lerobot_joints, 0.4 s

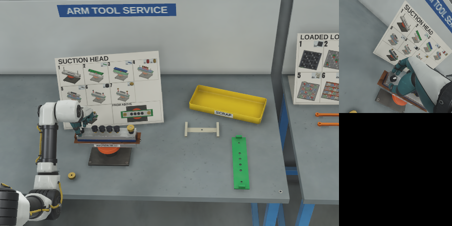R joints 31 1 97 1 -91 0, 569 -237 141, -1 0 -100, 100 -1 -1, 33, tips 15 23 124, 24 71 125, 6 71 125, -10 41 66, -21 39 60. Torso joints 404. Base. Camera -596 -681 1379, 71 6 -70, 4 -100 -5
{"j1.pos": 31.0, "j2.pos": 1.1, "j3.pos": 97.2, "j4.pos": 0.9, "j5.pos": -91.1, "j6.pos": 0.5, "grip.pos": 35, "thumb_x.pos": 14.9, "thumb_y.pos": 22.8, "thumb_z.pos": 123.9, "index_x.pos": 23.8, "index_y.pos": 70.9, "index_z.pos": 125.2, "middle_x.pos": 6.4, "middle_y.pos": 71.1, "middle_z.pos": 125.0, "ring_x.pos": -10.3, "ring_y.pos": 40.6, "ring_z.pos": 65.9, "little_x.pos": -21.1, "little_y.pos": 38.9, "little_z.pos": 59.5, "t1.pos": 403.9, "forward.pos": 0.0, "left.pos": 0.0, "turn_left.pos": 0.0}

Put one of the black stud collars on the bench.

{"j1.pos": 31.0, "j2.pos": 1.1, "j3.pos": 97.3, "j4.pos": 0.9, "j5.pos": -91.1, "j6.pos": 0.5, "grip.pos": 8, "thumb_x.pos": 15.1, "thumb_y.pos": 36.4, "thumb_z.pos": 123.8, "index_x.pos": 23.8, "index_y.pos": 57.0, "index_z.pos": 125.1, "middle_x.pos": 6.4, "middle_y.pos": 57.4, "middle_z.pos": 125.0, "ring_x.pos": -10.3, "ring_y.pos": 39.6, "ring_z.pos": 65.9, "little_x.pos": -21.1, "little_y.pos": 39.9, "little_z.pos": 59.6, "t1.pos": 403.9, "forward.pos": 0.1, "left.pos": 0.0, "turn_left.pos": 0.0}
